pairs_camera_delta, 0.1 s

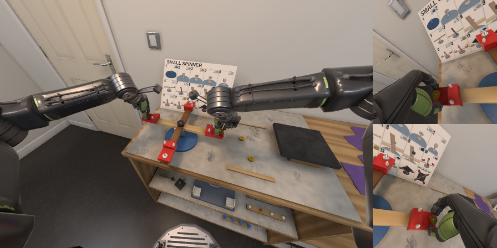R 143 23 522, -1 72 69, 66 -52 55, 32, tips 14 23 125, 24 71 125, 6 70 125, -10 40 65, -22 40 58. L -194 -50 599, 0 72 69, 14 68 -72, 32, tips 15 -23 125, 23 -70 125, 6 -70 125, -10 -40 66, -21 -39 60. Base. Head 3 44. Camera 511, 0 -72 -69

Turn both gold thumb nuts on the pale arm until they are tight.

R: position x=-1 y=+1 z=-1 grip=+1 thumb thumb_x=+0 thumb_y=+0 thumb_z=+0 index index_x=+0 index_y=+0 index_z=+0 middle middle_x=+0 middle_y=+1 middle_z=+0 ring ring_x=+0 ring_y=+0 ring_z=+1 little little_x=+1 little_y=+0 little_z=+1 | L: position x=+0 y=+0 z=+0 grip=-1 thumb thumb_x=+0 thumb_y=+0 thumb_z=+0 index index_x=+0 index_y=+0 index_z=+0 middle middle_x=+0 middle_y=+0 middle_z=+0 ring ring_x=+0 ring_y=+0 ring_z=+0 little little_x=+1 little_y=+0 little_z=+0 | base forward=+0 left=+0 turn_left=+0.0
